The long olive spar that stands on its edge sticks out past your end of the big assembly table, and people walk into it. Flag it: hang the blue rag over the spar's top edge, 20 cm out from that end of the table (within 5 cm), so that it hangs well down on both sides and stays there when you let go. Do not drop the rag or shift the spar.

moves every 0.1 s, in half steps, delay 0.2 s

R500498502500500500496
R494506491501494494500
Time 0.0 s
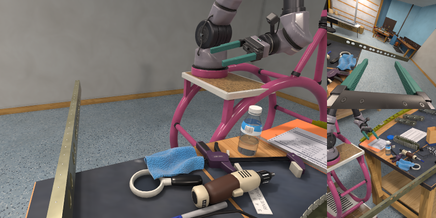C523 R541521407404522485479472594080e587416449

R488518476506484485492
R480524467509478478500
R480526465508476476493
R482526462508476474500
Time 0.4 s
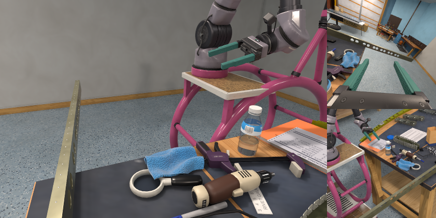C523 R539524404407529478470471591072e584415449

R482526464508474474495
R482526464508474474500
R482526466508476476496
R482526466508476476500
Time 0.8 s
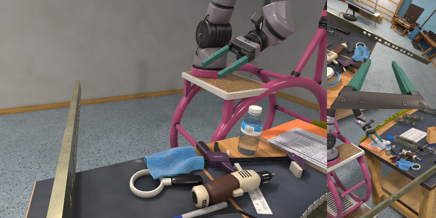C523 R534530396419547465449473582062e575411454

R484526466506474475496
R484526466506474475500
R485524468508476476496
R485526470508476476500
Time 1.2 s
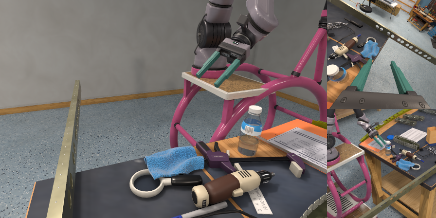C523 R530536388436563455431480569054e566408457

R487526470508474474495
R487528472508474474500
R488528474508476474500
R488530474507478479500
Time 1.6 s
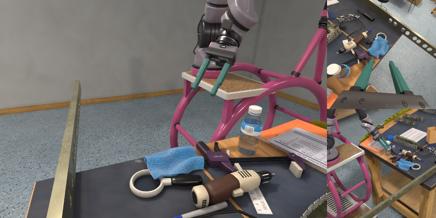C523 R527542381458575450417489554045e558408458

R486532474505482483500
R481542469502490489500
R474554464501496496500e422542444
R474558464e424546443
